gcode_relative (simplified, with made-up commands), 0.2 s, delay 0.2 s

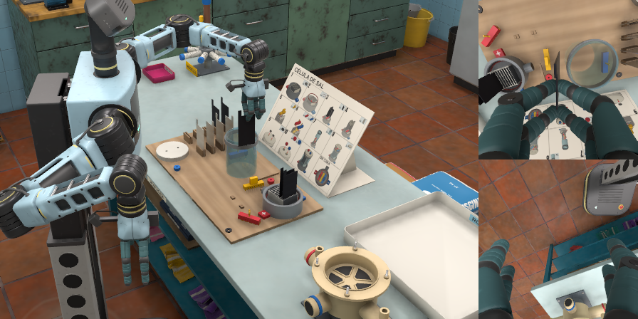R 132 -490 319, 0 0 -100, 0 100 0, 112, tips 19 -66 131, 19 66 131, -19 66 131, -19 -66 131. L 474 233 270, -1 1 -100, -20 98 1, 0, tips 19 4 130, 19 -7 131, -19 -5 130, -19 4 130. Base. Camera 248 -1570 1248, 8 84 -53, 100 -10 0

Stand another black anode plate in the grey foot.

T1 G91 G1 X0.0 Y-0.4 Z-0.1
T2 G91 G1 X10.4 Y-14.9 Z-17.3 A-0.4 B-0.3 C5.0 S0.4
T2 M100 (index) 0.0 1.1 -0.7
